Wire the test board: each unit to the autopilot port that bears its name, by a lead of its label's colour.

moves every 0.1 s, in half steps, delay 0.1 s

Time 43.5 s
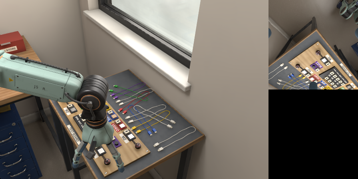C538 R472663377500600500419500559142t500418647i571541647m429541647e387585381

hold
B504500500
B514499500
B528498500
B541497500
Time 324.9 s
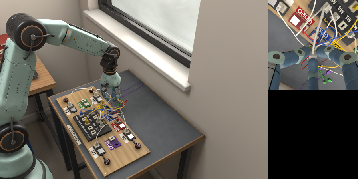C538 R470693485500600499425501566012t500486646i512507646m488507645e412586438

R434520512485446501500
R435526509483446500500
R436532507482446496500
R439536504481446494500
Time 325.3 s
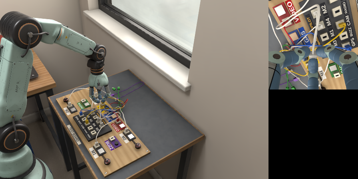C538 R456698487503599489404506528012t500486646i512507646m488507645e408585440

R446536499483450496500
R456536497488460496500
R468530495492478496500
R479522495497492499500
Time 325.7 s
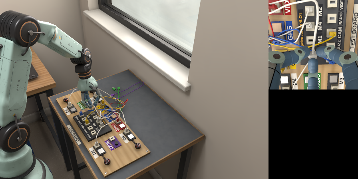C538 R445705486513597480401512494012t500486646i512507646m488507645e405586443

R489512498t501511495m504497498
hold
hold
hold
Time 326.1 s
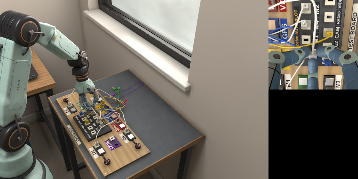C538 R443708486514597480401512492013t500485646i512507646m488507645e404586444

R511498494t501510495i490488492m503498498
R522496485503502501500
R533496479t501510495i491489493m502498498
R539498473503500501500t501510496m501498499
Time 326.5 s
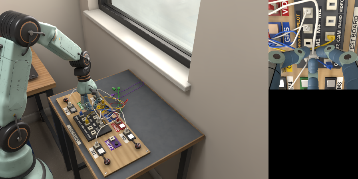C538 R446707484513597481401512493013t500485646i512507646m487507645e405586443

R536510470504500500500t501509496
R524526474504500500500t501509496i491490494
R509538490503500503500
R496544508503502503500
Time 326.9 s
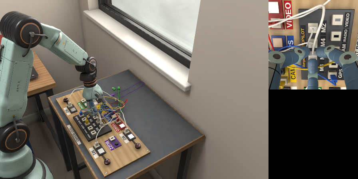C538 R453711478512598484401511493013t500485646i512507646m487507645e408586442

R490538514i489494494m508497496
R490526514502500499500
R495518508
R497514503
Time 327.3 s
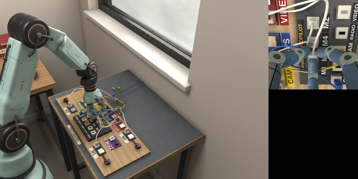C538 R451718481511598485401510494013t500486646i511508646m487507645e411589447

hold
hold
hold
R499502503t500508497i491493495m506497498
R496502506t500507497i492494496m504497498
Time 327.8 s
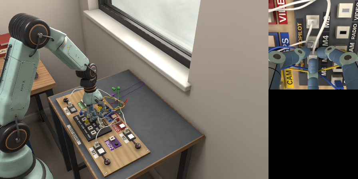C538 R451719481511598485401510494012t500486646i511508646m488507644e411590448

R495502508t500506497i493494496m504498498
R495504510501500502500m503498498
R495502510504500505500m502499499
R496498508505498509500t500506498i494495497
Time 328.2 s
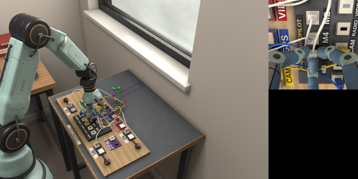C538 R450719483510599486401509494010t500486646i511509646m491505643e411590448

R498496505508498510500m499501501
R498496505508498510500
R498496507508498510500
R498498507509498512500
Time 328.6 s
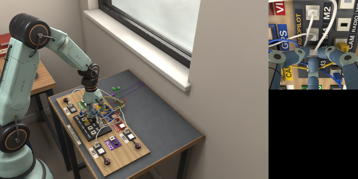C538 R449719484503600491400502493010t500486647i511509646m491505643e412589447

R498498507509500512500
R498498507506500511500
hold
hold
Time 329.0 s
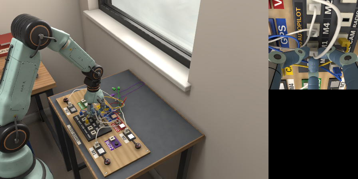C538 R449718485495600496400495493010t500486647i511509646m492505643e413590446

hold
R498500501502494499500t500509496i490491494m503498498
R497500503502488499500t500514493i485488490m508495495
R497500503500490500500t500515493i484487490m509495495
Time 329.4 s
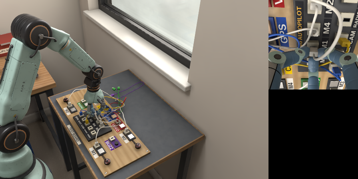C538 R449718486495600497401495489007t500486646i510509646m494504642e413590446

R497502503500494500500i485487490
R498506501500492500500t500514493i486486490
R499508498499488503500m506497497
R502510499493490511500
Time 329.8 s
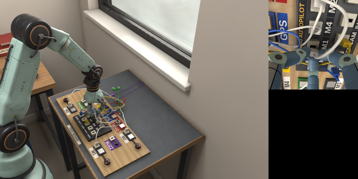C538 R448718486495600496402495482004t500487646i507511646m496502641e413590446

R504512500488492519500
R504512500491494516500
R502512499498496505500
R497512497505496490500
